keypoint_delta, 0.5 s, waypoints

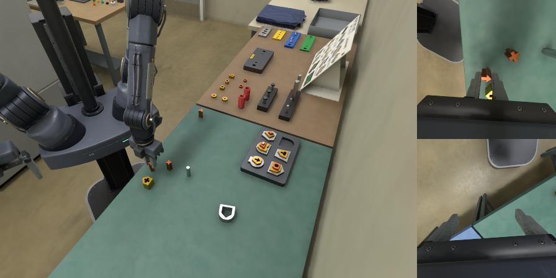R -511 567 378, 0 100 0, 83 0 55, 110. L -216 750 593, 0 100 0, 86 0 -50, 20. Base. Camera 807, 0 72 69, 100 1 0

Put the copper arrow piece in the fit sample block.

R500500501501499499501499499 L600442506482500510516500490 B500500500
